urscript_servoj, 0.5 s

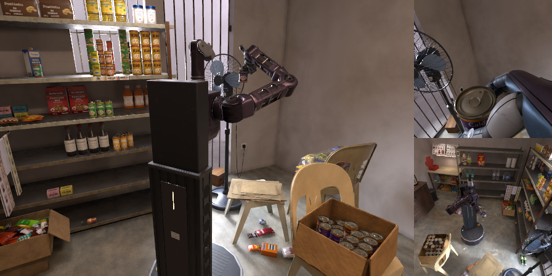R joints 107 37 -62 103 70 -81 109, 539 -32 1288, 31 72 -63, 92 -40 0, 45, tips 13 10 105, 20 67 105, 5 68 105, -8 36 47, -18 35 43. Torso joints 641. Base. Camera -882 -571 1348, 83 47 -30, 49 -87 -1
servoj([1.8676, 0.6397, -1.0817, 1.7971, 1.2161, -1.4190, 1.8947])
rq_move(112)
set_thumb([0.013, 0.010, 0.105])
set_index([0.020, 0.067, 0.105])
set_middle([0.005, 0.068, 0.105])
set_ring([-0.008, 0.036, 0.047])
set_little([-0.018, 0.035, 0.043])
set_torso([0.641])
set_base([0.000, 0.000, 0.0000])

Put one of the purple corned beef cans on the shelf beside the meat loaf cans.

servoj([1.8688, 0.6436, -1.0796, 1.8014, 1.2184, -1.4204, 1.8956])
rq_move(160)
set_thumb([0.016, 0.041, 0.097])
set_index([0.019, 0.051, 0.102])
set_middle([0.005, 0.052, 0.101])
set_ring([-0.009, 0.035, 0.047])
set_base([0.019, 0.158, 0.1993])
